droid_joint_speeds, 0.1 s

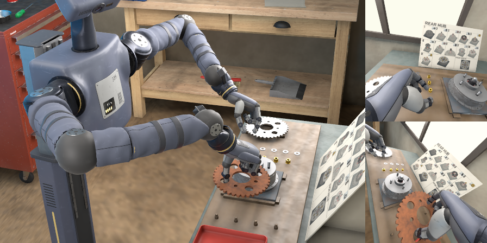R joints 102 43 -102 100 95 -48 14, 565 -99 1027, -7 7 -100, 72 69 0, 45, tips 16 6 125, 15 88 126, 6 45 63, -10 43 56, -22 42 51. L joints 53 86 -75 134 28 -34 117, 472 248 965, 28 -64 -72, -92 -40 0, 10, tips 15 -30 124, 15 -64 125, 6 -44 75, -10 -40 66, -21 -39 59. Torso joints 693. Base. Camera 939 -1207 1826, -38 79 -48, 91 42 -4

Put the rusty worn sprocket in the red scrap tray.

[0.19, 0.43, -0.15, 0.00, 0.20, -0.03, -0.28, 0.69, 0.000, 0.000, 0.000, 0.000, 0.000, 0.000, 0.000, 0.000, 0.000, 0.000, 0.000, 0.000, 0.000, 0.000, 0.000, 0.28, 0.22, 0.09, -0.46, 2.38, 0.42, -2.72, 0.90, 0.000, 0.000, 0.000, 0.000, 0.000, 0.000, 0.000, 0.000, 0.000, 0.000, 0.000, 0.000, 0.000, 0.000, 0.000, -0.042, 0.000, 0.000, 0.00]
